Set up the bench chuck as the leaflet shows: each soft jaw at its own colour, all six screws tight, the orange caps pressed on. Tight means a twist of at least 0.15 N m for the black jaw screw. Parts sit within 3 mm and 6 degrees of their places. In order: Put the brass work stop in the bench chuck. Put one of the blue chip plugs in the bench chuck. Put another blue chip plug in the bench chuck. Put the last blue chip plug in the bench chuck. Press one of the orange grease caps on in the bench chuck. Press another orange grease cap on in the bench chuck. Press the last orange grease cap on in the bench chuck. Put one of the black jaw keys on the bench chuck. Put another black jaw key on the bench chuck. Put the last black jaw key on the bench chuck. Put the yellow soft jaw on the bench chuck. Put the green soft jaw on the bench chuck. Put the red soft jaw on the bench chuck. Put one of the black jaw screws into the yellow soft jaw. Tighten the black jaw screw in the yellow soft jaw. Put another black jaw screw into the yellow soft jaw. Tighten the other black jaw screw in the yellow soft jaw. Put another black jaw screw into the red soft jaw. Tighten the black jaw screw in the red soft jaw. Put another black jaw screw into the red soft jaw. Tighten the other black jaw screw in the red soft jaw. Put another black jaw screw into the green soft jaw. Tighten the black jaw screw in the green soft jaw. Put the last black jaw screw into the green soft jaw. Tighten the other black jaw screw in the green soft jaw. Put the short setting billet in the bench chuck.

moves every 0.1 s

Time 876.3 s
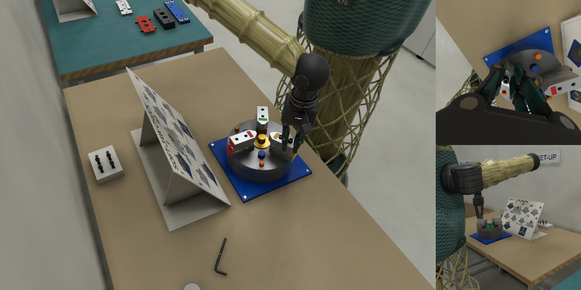C550 R551665395500600500402500518017e466566470

R508499500500450501500e504501495
R509499501500449500500e504501495
R508500503500448500500e502501497
R507500504500449500500e500500499
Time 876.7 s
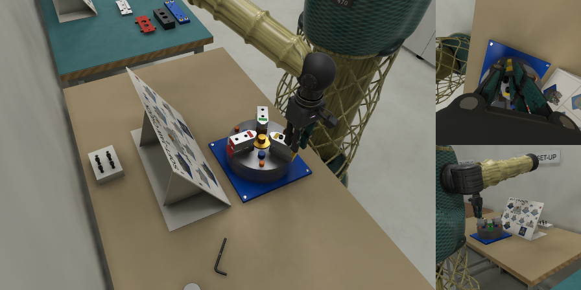C550 R554665396500600500418500443017e467566468

R506500505500449500500e501500499
R506500506500449500500e500500500
R504500508500449500500e500498501
R502499508500449500500e499498502
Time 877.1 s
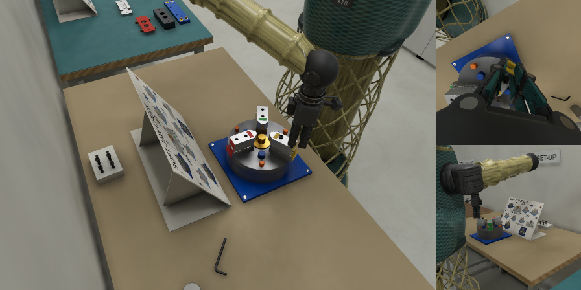C550 R556665399500600500482500402017e467565468

R501500508500449501500e497501503
R499500508500449501500
R497500508501449500500
R496499507501451500500
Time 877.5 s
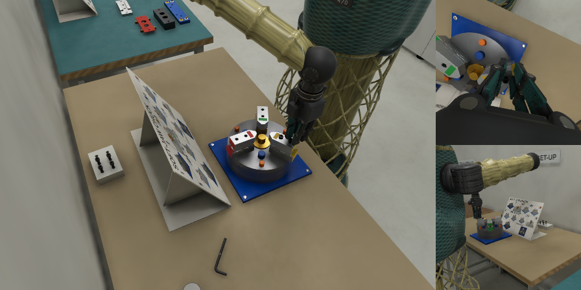C550 R556665402500600500557500417017e466565470

R496500505500460500500e497499505
R497500503500471500500e497502504
R499500501500485500500
R500500500
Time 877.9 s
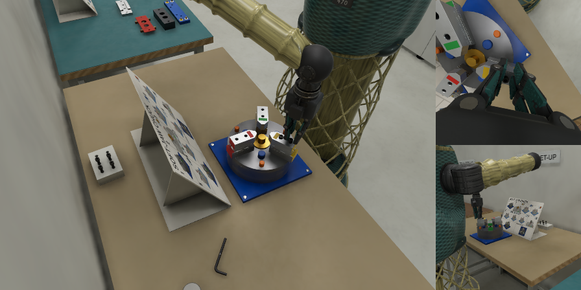C550 R554665404500600500582500443017e465565472

hold
R501500500500500500500
R501500500500501500483
R501500499500511500500
R503500498500523500500
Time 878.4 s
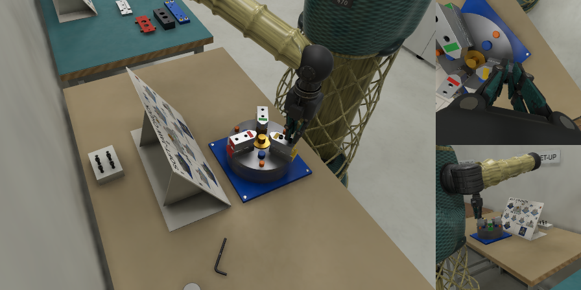C550 R555665403500600500578500437011e465565471

R504500496500536500500
R505500494500546500500e503504495
R504500492500550500500
R502500492500551499500
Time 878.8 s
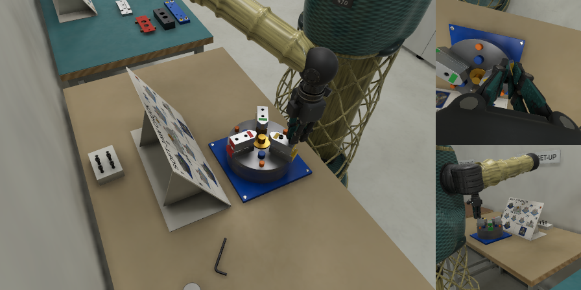C550 R556665401499600501524501403010e467565469

R500500492499551499500e502501498
R499500492499551500500e500503499
R497500493499551500500e499503500
R496500493499551500500e501501499
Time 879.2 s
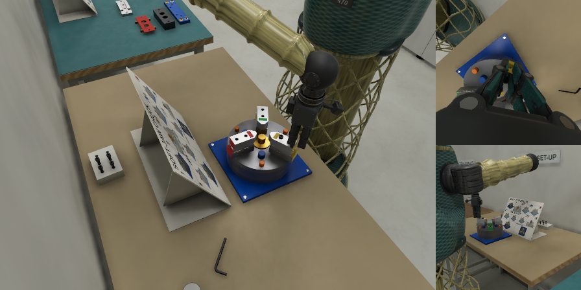C550 R556665397500600500449500414010e467566468

R495500494500551500500e499501501
R493500495500551500500
R493500497499551500500
R492500499499551501500
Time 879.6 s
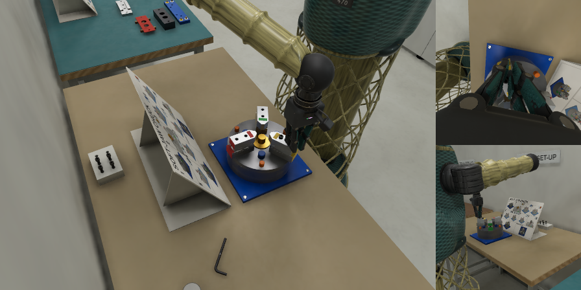C550 R553665395500600500403500476010e467566469

R492500500500551501500e497500504
R492501501500549500500e496502505
R494501502500540500500e497500504
R496501502500529500500e498500503
